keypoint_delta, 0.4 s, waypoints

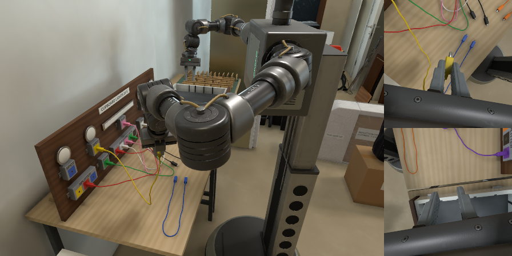R -14 471 1435, -5 96 -27, -98 0 18, 32. L -116 502 730, -10 90 42, 97 -1 24, 12. Base. Camera 1572, 0 49 87, 100 0 0

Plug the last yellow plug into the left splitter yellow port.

R500500500 L426532415454501490482501484 B500500500
